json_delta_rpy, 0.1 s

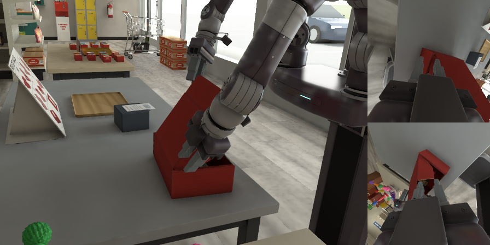R 406 -164 241, 35 36 -87, -67 -55 -50, 28. L 517 182 131, 28 -48 -83, 14 -83 53, 28. Base. Camera 716 832 472, -26 -90 -34, -96 26 4

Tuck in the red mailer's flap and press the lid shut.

{"right": {"position": {"x": -3.1, "y": 4.0, "z": 12.4}, "rotation": {"roll": -2.9, "pitch": -0.1, "yaw": 3.5}}, "left": {"position": {"x": 7.1, "y": -1.9, "z": 1.1}, "rotation": {"roll": 3.5, "pitch": -1.9, "yaw": -6.7}}}
